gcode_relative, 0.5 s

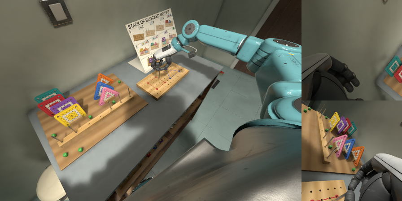R 542 -351 137, 6 10 -99, 54 83 12, 0, tips 18 37 106, 20 53 108, 7 43 66. L 548 301 382, 0 0 -100, -100 0 0, 23, tips 15 -28 124, 24 -65 125, 6 -65 125. Base. Head -33 52. Camera 151 -41 525, 51 -34 -79, -55 -83 0

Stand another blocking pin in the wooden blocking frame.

T1 G91 G1 X1.9 Y-42.9 Z-34.3 A0.3 B-0.1 C-1.1 S0.0
T2 G91 G1 X0.0 Y0.0 Z0.0 A0.0 B0.0 C0.0 S22.8
